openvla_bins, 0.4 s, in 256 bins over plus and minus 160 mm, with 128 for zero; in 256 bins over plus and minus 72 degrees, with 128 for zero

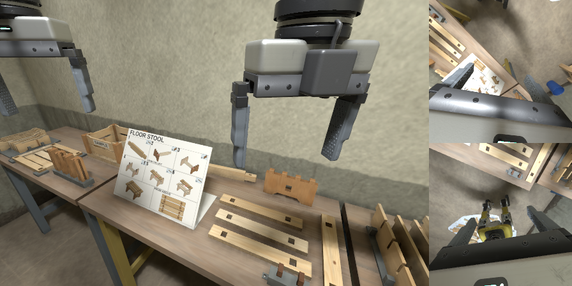R 90 11 228, 0 90 44, 99 -6 13, 110. L -272 -61 303, 0 90 44, -99 6 -13, 110. Base. Head -8 26. Camera 570, 0 -90 -44

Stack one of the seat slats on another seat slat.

128 128 128 128 128 128 255 129 128 129 128 128 128 255 161 129 132 128 128
